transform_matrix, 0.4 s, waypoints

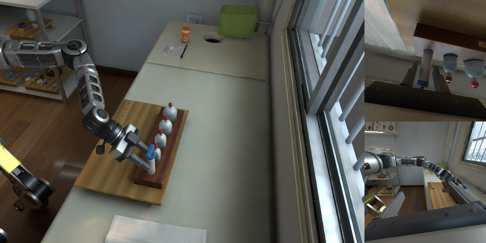R 423 -90 980, -17 98 -7, 95 18 25, 110. L 666 236 796, 75 15 -65, -20 98 -1, 39. Base. Camera 973 -232 1510, -28 66 -69, 90 43 5
right matrix: -0.256 0.952 -0.166 0.423 0.024 0.178 0.984 -0.090 0.966 0.248 -0.069 0.980; gripper: 0.110
left matrix: -0.631 -0.203 0.749 0.666 -0.135 0.979 0.151 0.236 -0.764 -0.005 -0.646 0.796; gripper: 0.039
base: 0.000 0.000 0.000

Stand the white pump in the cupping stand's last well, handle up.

left matrix: -0.631 -0.203 0.749 0.635 -0.135 0.979 0.151 0.230 -0.764 -0.005 -0.645 0.821
